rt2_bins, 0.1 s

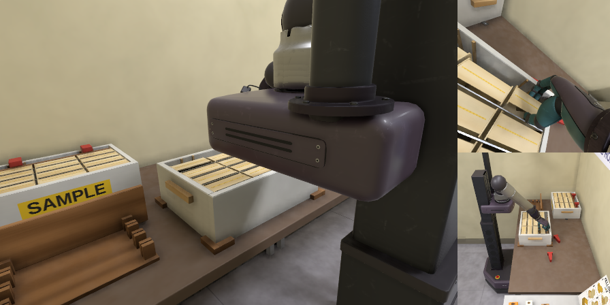R 405 -176 908, -7 0 -100, 100 -1 -7, 36, tips 16 20 125, 24 71 126, 7 71 126, -10 43 56, -22 42 51. Base. Camera -186 383 1145, 75 -59 -31, -63 -78 -5

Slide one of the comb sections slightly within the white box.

0 128 128 129 128 128 128 142 128 127 128 128 129 128 128 129 128 128 128 128 128 128 128 128 128 128
